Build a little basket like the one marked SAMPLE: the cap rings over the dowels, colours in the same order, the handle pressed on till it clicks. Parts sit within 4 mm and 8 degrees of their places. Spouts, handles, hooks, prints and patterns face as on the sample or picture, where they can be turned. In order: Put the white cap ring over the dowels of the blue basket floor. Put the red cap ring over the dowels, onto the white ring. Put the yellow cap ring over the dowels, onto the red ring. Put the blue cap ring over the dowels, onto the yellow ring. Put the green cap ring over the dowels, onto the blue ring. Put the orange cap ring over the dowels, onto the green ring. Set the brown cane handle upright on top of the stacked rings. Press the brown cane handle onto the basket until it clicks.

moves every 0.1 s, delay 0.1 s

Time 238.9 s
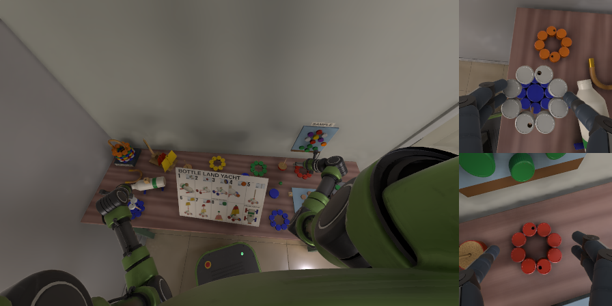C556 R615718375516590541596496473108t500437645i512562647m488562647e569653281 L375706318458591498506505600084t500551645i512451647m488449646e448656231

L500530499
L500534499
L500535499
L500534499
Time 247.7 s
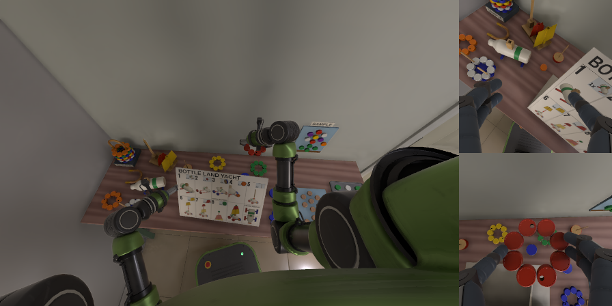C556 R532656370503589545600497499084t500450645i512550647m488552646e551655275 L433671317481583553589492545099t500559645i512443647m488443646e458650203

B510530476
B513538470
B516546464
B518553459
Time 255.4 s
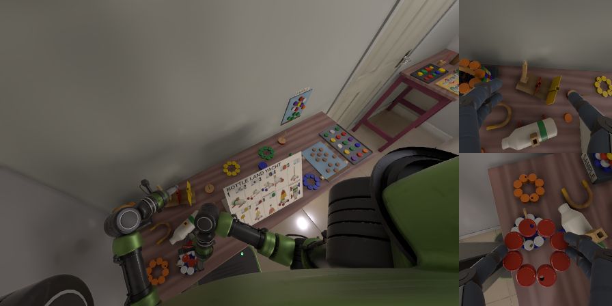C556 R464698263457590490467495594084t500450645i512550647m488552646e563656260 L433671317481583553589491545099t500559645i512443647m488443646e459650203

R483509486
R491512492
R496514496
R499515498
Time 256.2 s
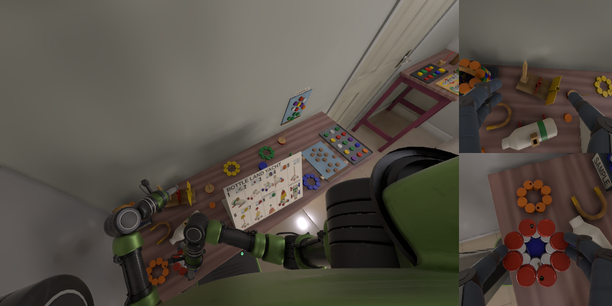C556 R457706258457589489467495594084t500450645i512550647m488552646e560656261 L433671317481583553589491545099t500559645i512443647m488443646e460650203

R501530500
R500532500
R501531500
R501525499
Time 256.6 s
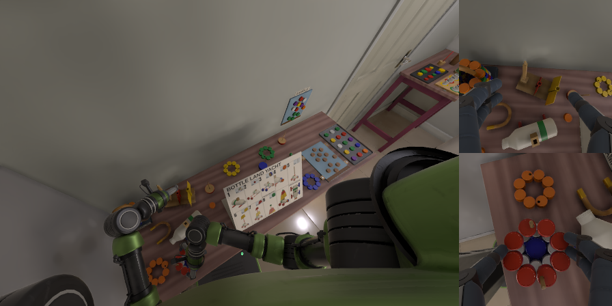C556 R457716258456589489467495594084t500450645i512550647m488552646e559656261 L433671317481583553589491545099t500559645i512443647m488443646e459650203

R501519499t500508501i500493500m500492501
Rt500503500i500498500m500497500
Rt500499500i500501500m500501500
Rt500498500i500502500m500502500
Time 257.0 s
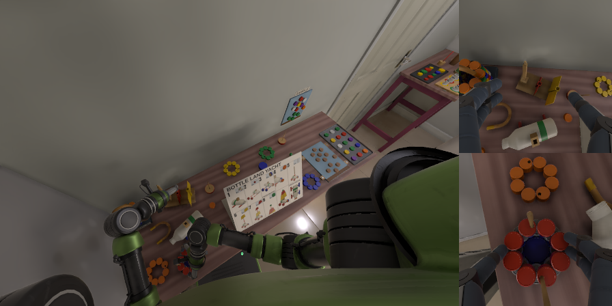C556 R458722258456589489467495594085t500449645i512550647m488552646e559656261 L433671317481583553589491545099t500559645i512443647m488443646e460650203

Rt500497500i500504500m500503500
Rt500496500i500505500m500504500
Rt500496500i500503500
Rt500497500m500501500
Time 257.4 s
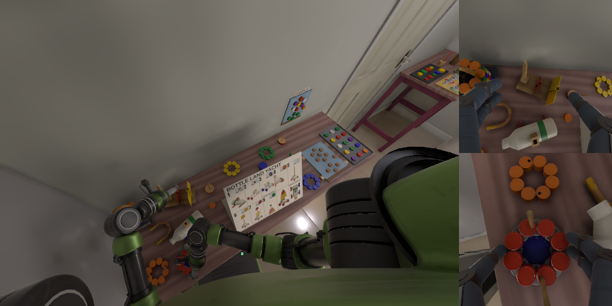C556 R458722258456589489467495594092t500446645i512554647m488556646e559656261 L433671317481583553589491545099t500559645i512443647m488443646e460650203

Ri500501500
Rm500499500
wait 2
R500488500t500497500i500503500m500502500
R500474500
R500456500t500498500
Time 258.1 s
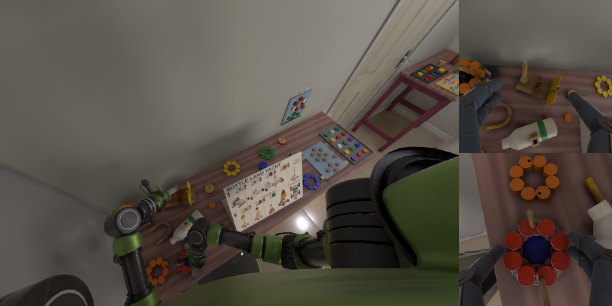C556 R458720258456589489467495594097t500442646i512556647m488557646e559656261 L433671317481583553589491545099t500559645i512443647m488443646e460650203

R502444500 L502500500
R509439503499505498500 L509503506499502500500
R518443507498510495500 L518507514498504500500
R527457512497515492500 L530513524497507500500
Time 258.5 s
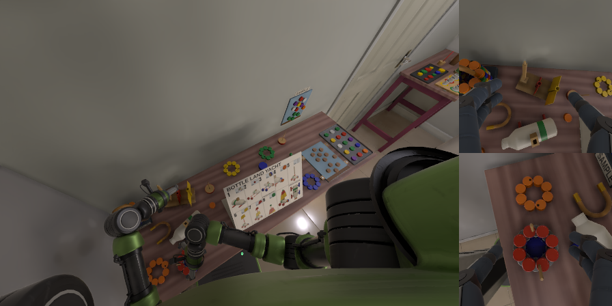C556 R459703259457590490469496595100t500441646i512558647m488558646e562656261 L434672318482583553589491544099t500559645i512443647m488443646e458651204

R533472515497519490500 L539517532497509501500
R536485517497521489500 L546521538496510501500
R538493518497522488500 L549522541496511501500
R539497518498522488500 L551522542497512500500
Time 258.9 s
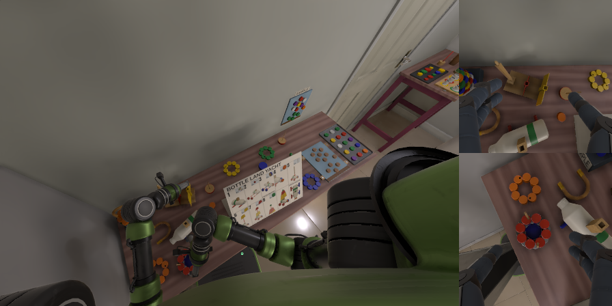C556 R469694264465594495489501599100t500441646i512558647m488558646e569655258 L447678328486585551593494536099t500559645i512443647m488443646e450654213

R539499518498522488500 L551522542497512500500
R539500518499522488500 L550522541497512500500
R538501518500522488500 L550522541497512501500
R538501518500522488500 L550522540498512501500
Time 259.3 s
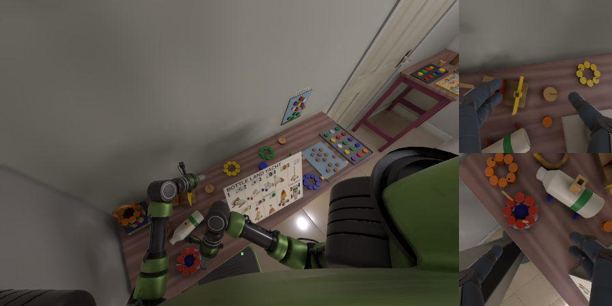C556 R482694270477597500514504599100t500441646i512558647m488558646e575653252 L463685342491587549597496524099t500559645i512443647m488443646e447656228

R538502518501522488500 L550523540498512501500
R538502518501522488500 L550524540499511502500
R538503519502521488500 L550524540499511502500
R538503519503521488500 L550525540499511502500
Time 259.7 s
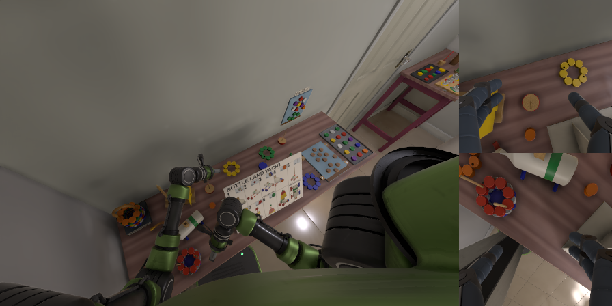C556 R494694276491600504538500592100t500441646i512558647m488558646e580651246 L479693355496588548599499512099t500559645i512443647m488443646e449655244

R538503519504521488500 L549526539499511502500
R538502518504522488500 L547529538499511502500
R538502519505522488500 L546532537500510503500
R538502519505521488500 L541537533500509502500
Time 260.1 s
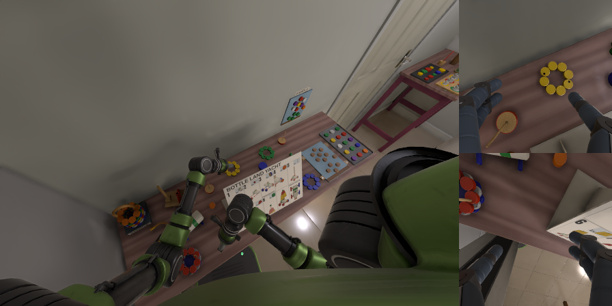C556 R507696283506600508558491581100t500441646i512558647m488558646e582649240 L494702368499588547600502499099t500559645i512443647m488443646e455651261

R538502519506521487500 L535539529500508502500
R538502519506520487500 L525537521500506501500
R536501518506519488500 L516530514500504501500
R530501515506515490500 L508519506
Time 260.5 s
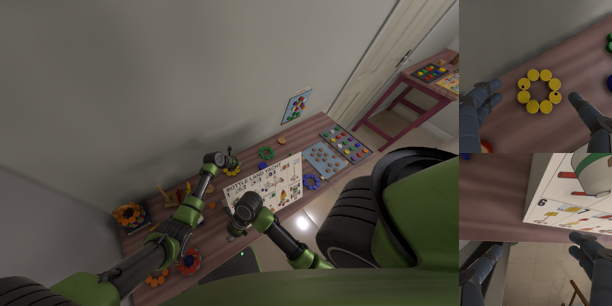C556 R519696289521597510573477564100t500441646i512558647m488558646e581647234 L506715378501589546600504491099t500559645i512443647m488443646e461645274

R522500510505512492500
R513500506 L500502499501501500500
hold
hold
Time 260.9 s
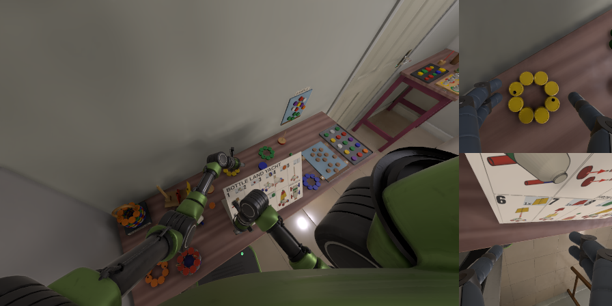C556 R527696293530595512579468553100t500441646i512558647m488558646e580647231 L507718379501588547599505490099t500559645i512443647m488443646e462644276

L499499499
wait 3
R499499498
L500499499
R498499498
hold
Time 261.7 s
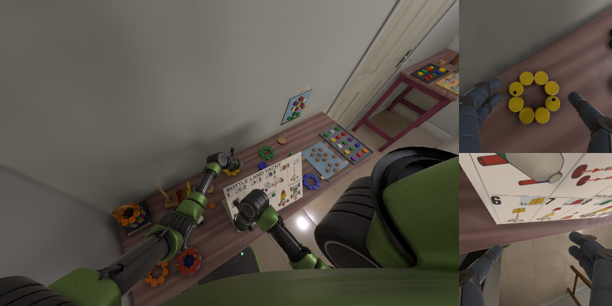C556 R527696293531594512579468553100t500441646i512558647m488558646e580647231 L507718379501588547599505489099t500559645i512443647m488443646e462644276

hold
hold
L499508499
L498518498
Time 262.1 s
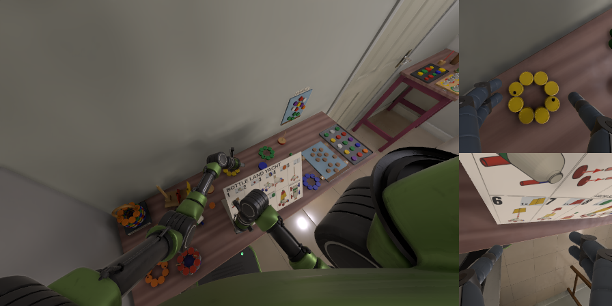C556 R527696293531594512579468553100t500441646i512558647m488558646e580647232 L507718379501588547599505489099t500559645i512443647m488443646e462644276

L498523498
L498522499
L499517500
L499513499
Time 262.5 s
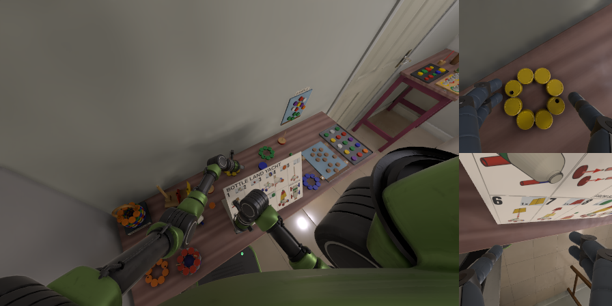C556 R527696293531594512579468553100t500441646i512558647m488558646e580647232 L507726379501588547599505489099t500559645i512443647m488443646e463642279

L500508499
hold
L500500499
Lt500495501i500504500m500506501
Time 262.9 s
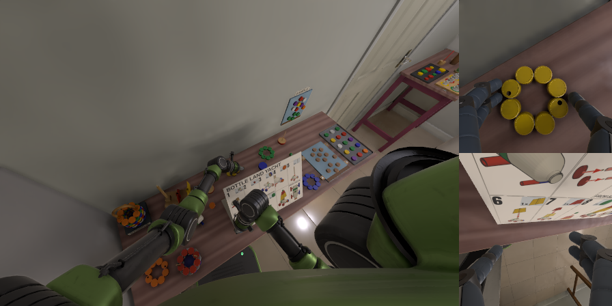C556 R527696293531594512579468553100t500441646i512558647m488558646e580647232 L507728379501588547599505489099t500558645i512443647m488442646e463641281

Lt500487501i500512500m500513501
Lt500488500m500513500
Lt500499500i500501500m500502500
Lt500497500i500501500m500504500
Lt500493500i500504500m500507500
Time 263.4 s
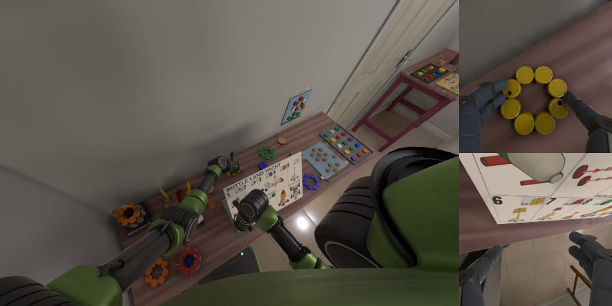C556 R527696293531594512579468553100t500441646i512558647m488558646e580647232 L507728379501588547599505489086t500552646i512450647m488448646e463641281

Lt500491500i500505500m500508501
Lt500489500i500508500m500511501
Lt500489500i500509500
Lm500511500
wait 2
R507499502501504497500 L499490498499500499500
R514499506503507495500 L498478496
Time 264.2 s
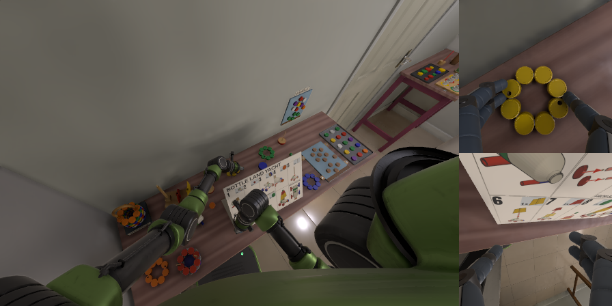C556 R527696293531594512579467552100t500441646i512558647m488558646e580647232 L507727379501588547599505489083t500550645i512451647m488449646e463642280

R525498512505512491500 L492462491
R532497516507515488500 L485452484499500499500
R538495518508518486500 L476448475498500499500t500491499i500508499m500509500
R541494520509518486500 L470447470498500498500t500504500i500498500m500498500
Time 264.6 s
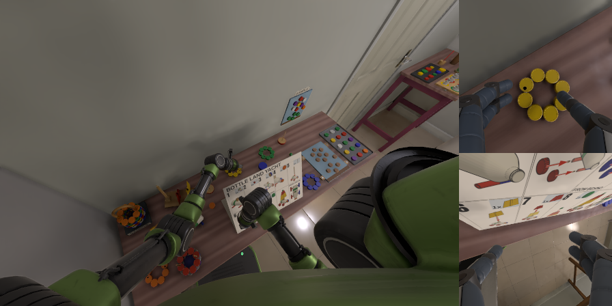C556 R537696298543589512581456538100t500441646i512558647m488558646e577647229 L503714375502589545599503489062t500539645i512460646m488459646e459647271

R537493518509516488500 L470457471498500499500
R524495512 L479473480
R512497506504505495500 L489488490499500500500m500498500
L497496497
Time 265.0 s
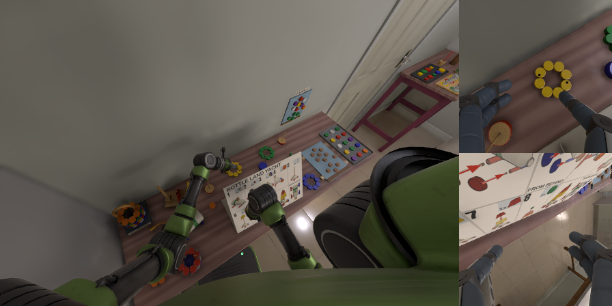C556 R547694303554584511580445523100t500441646i512558647m488558646e574647227 L496704368503590544599502489071t500544645i512457647m488456646e455651262

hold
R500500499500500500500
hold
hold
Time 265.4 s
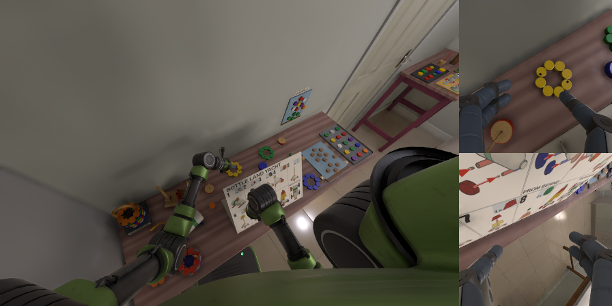C556 R547694303554583511580445522100t500441646i512558647m488558646e574647227 L496703368503590544599502489071t500545645i512457647m488456646e454651262

R507497502502503498500 L506503502501501500500t500502500i500498500m500499500
R516495508503506495500 L513508507501502500500t500510500i500490500m500490500
R528492515506510492500 L523515514502504501500t500514500i500486500m500486500
R537490520507513489500 L530520518502505501500
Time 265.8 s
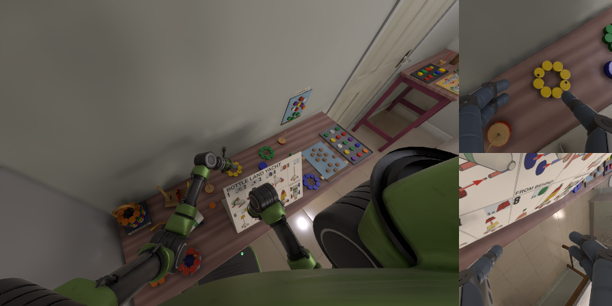C556 R550693305557581511579442518100t500441646i512558647m488558646e573647227 L498705370504590544599502488083t500550646i512451647m488451647e455651263

R546487524508516487500 L531526520502506501500
R551485528508517487500 L528528518502506501500
R555484530507517488500 L519526514
R557484532506516490500 L512521509
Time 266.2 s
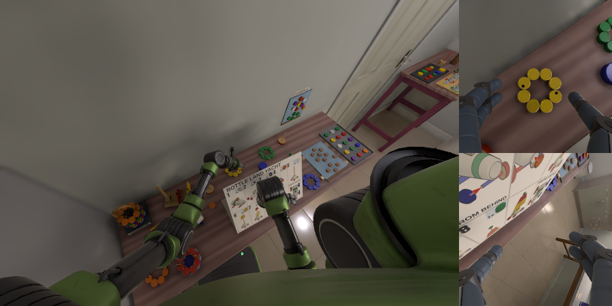C556 R567689314570572505572430498100t500441646i512558647m488558646e562650228 L508714376505589546598504481099t500559646i512443647m488442647e461645274

R559486532506514494500 L505513504501501500500
R561488531506513499500 L502506502501501500500
R563492528508511504500 L500502499
R564495525511510508500
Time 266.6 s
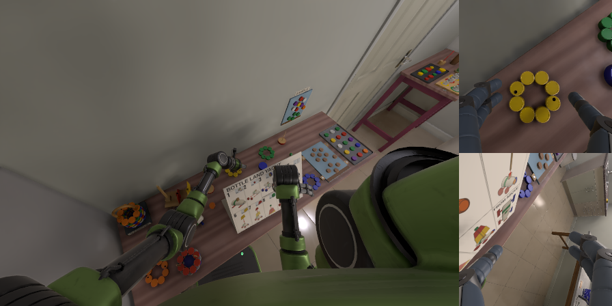C556 R586685324572569498568429482100t500441646i512558647m488558646e551653238 L510718378505588546598504480099t500559646i512443647m488442647e462644277

R563499522514509512500
R560502520516509514500
R555506519517508515500
R551508518517508515500
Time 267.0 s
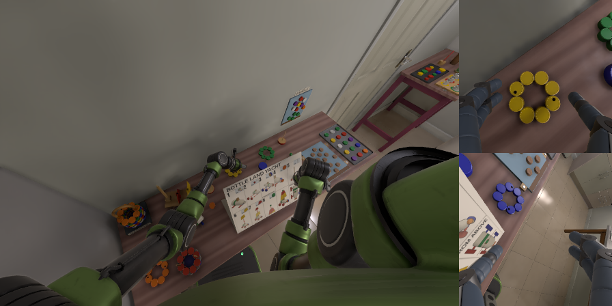C556 R605686332561579503575444465100t500441646i512558647m488558646e547655250 L510718378506588546598504480099t500559646i512443647m488442647e462644277

R546512519517508515500
R542515521517509515500
R536521524516509515500
R530527528516509514500
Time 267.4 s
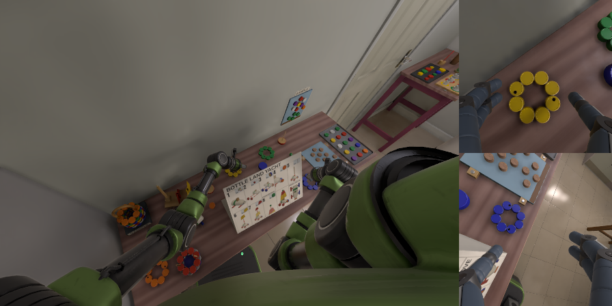C556 R619691339547587513579465449100t500441646i512558647m488558646e551656260 L510718378506588546598504480099t500559646i512443647m488442647e462644277

R521537532516509514500
R513545535515509513500
R505550533513507511500
R499551530511506508500
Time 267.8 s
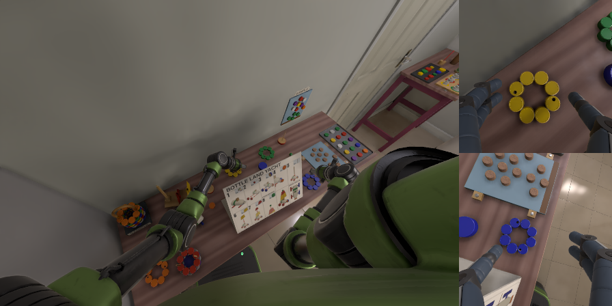C556 R625704350535591524577486437100t500441646i512558647m488558646e557656266 L510718378506588546598505480099t500559646i512443647m488442647e462644277

R495545522508504505500
R494536515506503503500
R495521507
hold
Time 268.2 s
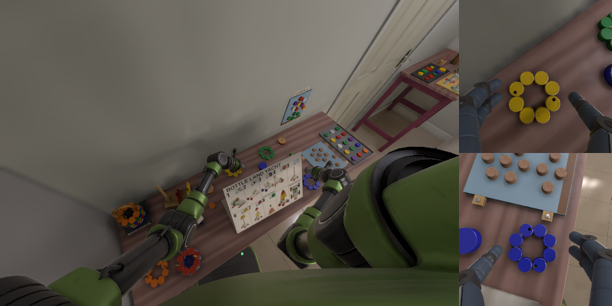C556 R624717357532590529574495433100t500441646i512558647m488558646e559656267 L510718378505588546598505480099t500559646i512443647m488442647e462644276

hold
R499500499
hold
hold
R499499499 L499509500
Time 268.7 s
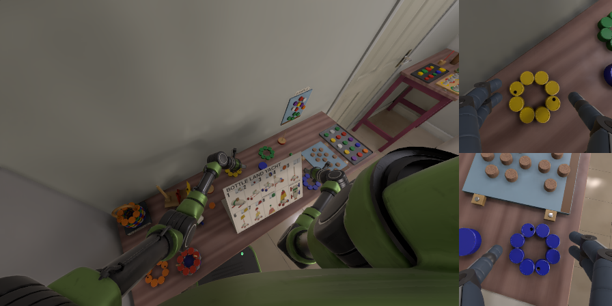C556 R623718357532590530574495433100t500441646i512558647m488558646e559656268 L510718378505588546598505480099t500559646i512443647m488442647e462644276

L499518500
L499524499
L499522499
L499518498
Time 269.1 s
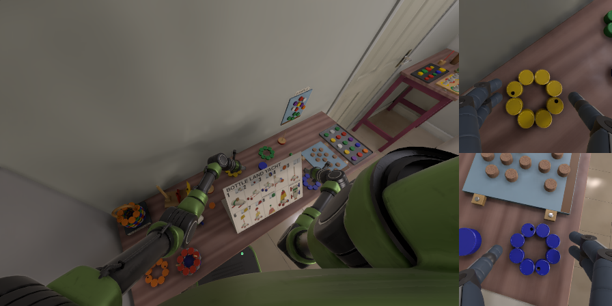C556 R623718357532590530574495433100t500441646i512558647m488558646e559656267 L510724378505588546598505480099t500559646i512443647m488442647e463642279

L500513499
L500508499
hold
hold
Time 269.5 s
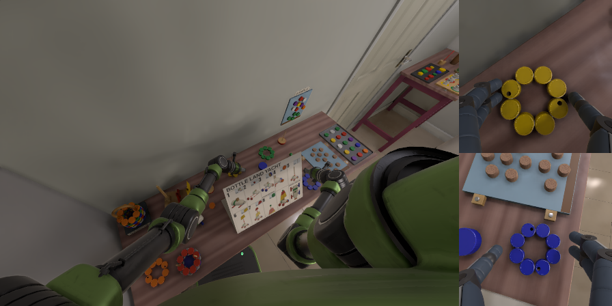C556 R623718357532590530574495433100t500441646i512558647m488558646e559656268 L510728378505588547598505480100t500559646i512443647m488442646e464640282

Lt500496500i500504500m500505500
Lt500488500i500512500m500513500
Lt500488500
Lt500498500i500501500m500503501
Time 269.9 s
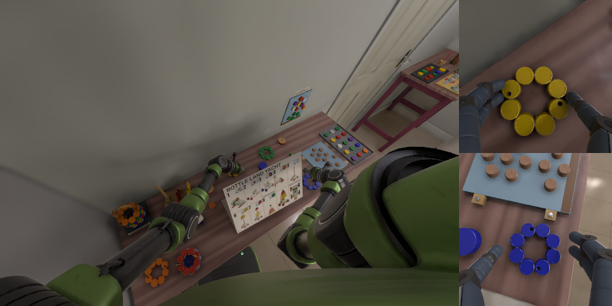C556 R623718357532590530574495433100t500441646i512558647m488558646e559656268 L510728378505588547598505480086t500552645i512451647m488447646e464640282

Lt500496500i500502500m500505501
Lt500491500i500506500m500509501
Lt500489500i500507500m500510501
Lt500489500i500509500m500512500
Li500510500
hold
Lt500489500
hold
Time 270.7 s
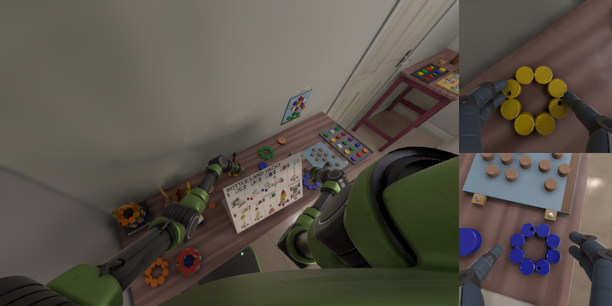C556 R623718357532590530574495433100t500441646i512558647m488558646e559656268 L510728378505588547598505480083t500550645i512451647m488448646e464640282

hold
R499508500500500501500
R499518500
R499523500
R500522500
R500517499
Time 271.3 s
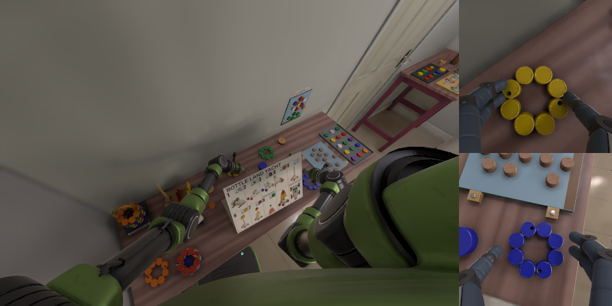C556 R623724358531590529575496433100t500441646i512558647m488558646e560656269 L510728378505588547598505480083t500550645i512451647m488448646e464640282

R499513499
hold
R499503499
hold
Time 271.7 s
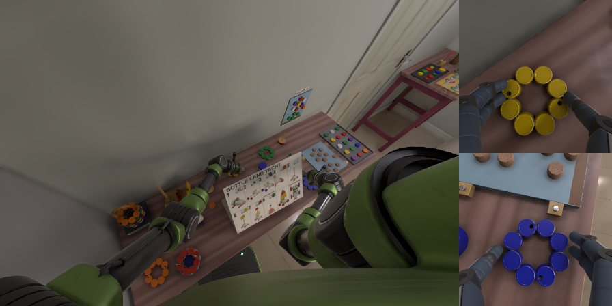C556 R623728358531590529575496433100t500441646i512558647m488558646e560656269 L510728378505588547598505480083t500550645i512451647m488448646e464640282

Rt500504500i500497500m500495500
Rt500512500i500489500m500487500
hold
Rt500505500i500490500m500494501
Rt500501500i500501500m500497501
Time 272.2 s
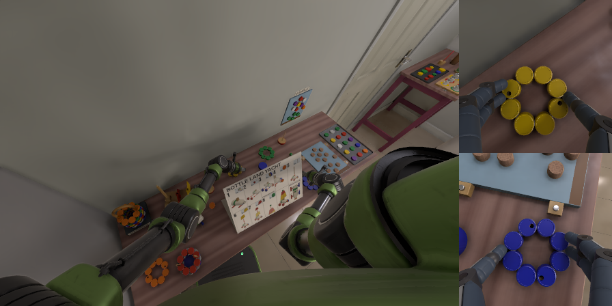C556 R623728358531590529575496433085t500448645i512550647m488552646e560656269 L510728378505588547598505480083t500550645i512451647m488448646e464640282

Rt500506500i500499500m500494501
Rt500510500i500496500m500491500
Rt500510500i500494500m500490500
Rt500511500i500492500m500488500
Ri500491500
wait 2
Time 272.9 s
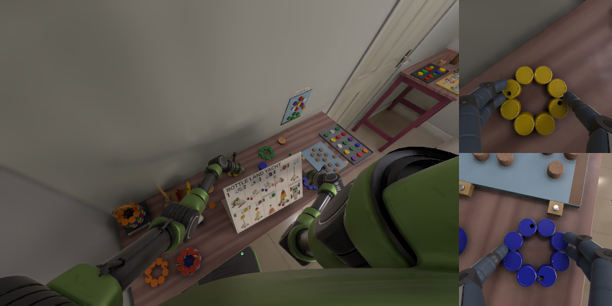C556 R623728358531590529575496433084t500450645i512550647m488552646e560656270 L510728378505588547598505480083t500550645i512451647m488448646e464640282

R499488499 L498490497
R499474500501500501500 L497478496
R500455503501500503500 L490461491499500499500
R499442504501499504500 L482451484
R497432506501498506500 L473447476498500499500
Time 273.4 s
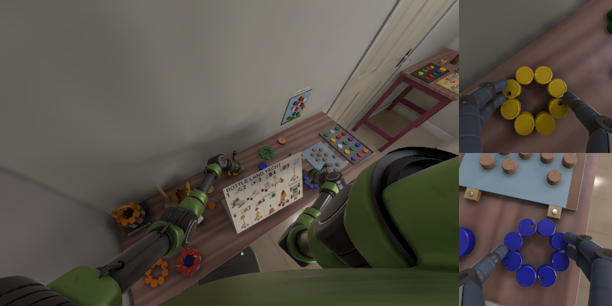C556 R623719358530591530575497433084t500450645i512550647m488551646e559656268 L508721377506589546598504480083t500550645i512451647m488449646e460645274

R494428508502497507500 L467448471497499498500
R491427510503497507500 L462452467497499498500
R488428511503496507500 L458456464497499498500
R484429511503495507500 L456461461497499498500
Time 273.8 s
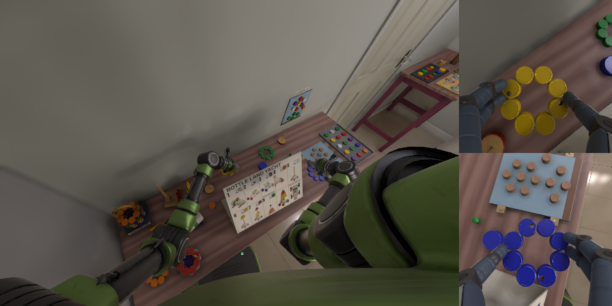C556 R621697361522592533576504436084t500450645i512550647m488551646e562655271 L498704368507590544598502480083t500550645i512451647m488449646e454651262

R480429511503495507500 L454465458
R476430511504494507500 L454472455498499498500
R471433511504493507500 L454478451498499498500
R464437510504492506500 L456486447499498497500
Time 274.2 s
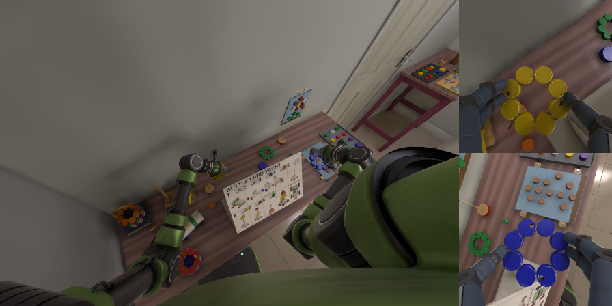C556 R615674365513592537579513441084t500450645i512550647m488551646e566654276 L484694355509590542598499481083t500550645i512451647m488449646e449655248

R456444509504491505500 L459492443500498498500
R446453507503490503500 L467499439501497499500
R439463505503489502500 L476504436502496501500
R432473503502488501500 L488507435503496503500
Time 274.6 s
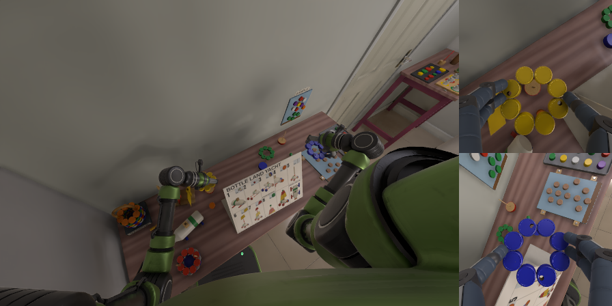C556 R601657369505591542584519449084t500450645i512550647m488551646e566654279 L472691337510590542599497484083t500550645i512451647m488449646e447656228

R429481502502487500500 L498508437504495505500
R427488501501487499500 L505507447503496506500
R427492500501486499500 L507506460503497505500
R426496500500485499500 L505503476
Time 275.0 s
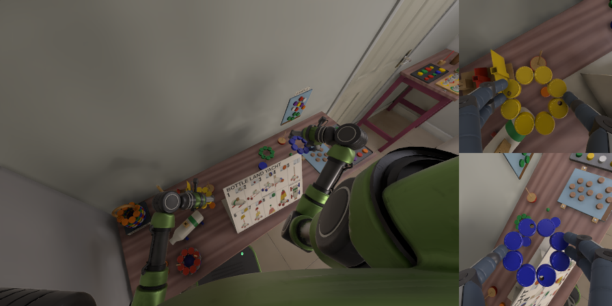C556 R578651370500590543590519462084t500450645i512550647m488551646e561655278 L471694319503589546599502489083t500550645i512451647m488449646e445653208

R426498500499485498500
R426500499499484498500
R427501499499484498500
R428502498499484499500 L500500499
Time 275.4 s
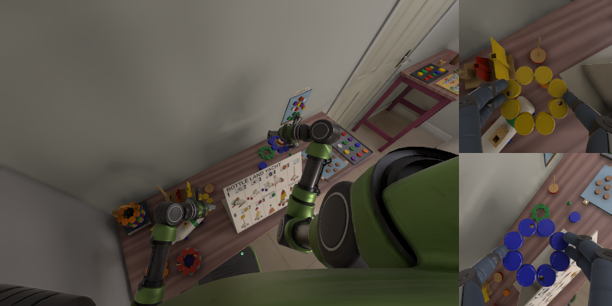C556 R554650370495591542596516477084t500450645i512550647m488551646e557655277 L472694314501588547599504489083t500550645i512451647m488449646e444652204

R432502497499485499500
R443501497500487500500
R457501498500490500500
R474500498
